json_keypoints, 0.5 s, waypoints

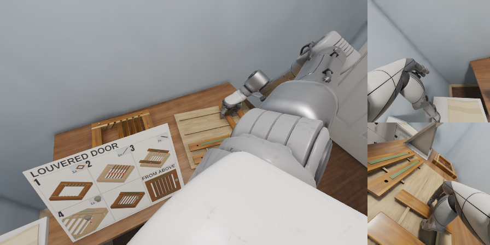R 257 -699 28, 1 2 -100, 62 78 3, 28, tips 14 20 134, 16 81 136, 7 47 80, -11 43 71. L 583 303 579, 0 0 -100, -100 0 0, 104, tips 9 10 133, 25 -112 135, 6 -113 135, -11 -113 131. Base. Head -54 50. Camera 99 -64 691, 38 -52 -77, -81 -59 0
{"right": {"points": [255.4, -701.7, 147.7, 242.1, -717.9, 27.1, 272.0, -680.3, 28.3], "thumb": [13.6, 20.1, 134.2], "index": [16.2, 81.2, 135.8], "middle": [7.0, 47.3, 80.1], "ring": [-11.0, 43.1, 71.4]}, "left": {"points": [582.8, 303.3, 698.5, 520.7, 303.4, 578.7, 644.4, 303.4, 578.4], "thumb": [8.8, 10.0, 133.1], "index": [24.9, -112.4, 134.9], "middle": [6.5, -112.6, 135.3], "ring": [-11.3, -113.3, 131.3]}, "base": [0.0, 0.0, 0.000], "head": [-0.941, 0.870]}

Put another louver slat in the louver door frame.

{"right": {"points": [255.4, -701.7, 147.7, 249.7, -708.3, 27.5, 264.3, -690.0, 28.1], "thumb": [15.3, 28.7, 134.2], "index": [16.3, 68.4, 135.9], "middle": [7.0, 47.4, 80.2], "ring": [-11.0, 43.1, 71.5]}, "left": {"points": [582.7, 303.2, 698.6, 520.7, 303.2, 578.7, 644.4, 303.2, 578.5]}, "base": [0.1, 0.1, 0.000], "head": [-0.939, 0.869]}
